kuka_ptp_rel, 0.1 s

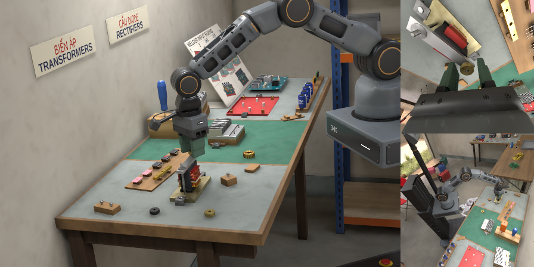R joints 1 50 73 0 57 159, 627 -12 102, 1 0 -100, 33 -94 1, 40. Torso joints 501. Base. Camera 948 1360 644, -23 -91 -33, -95 28 -10

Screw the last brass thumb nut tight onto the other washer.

PTP_REL {A1 -0.14, A2 -1.91, A3 1.81, A4 -0.12, A5 -1.53, A6 -1.74}
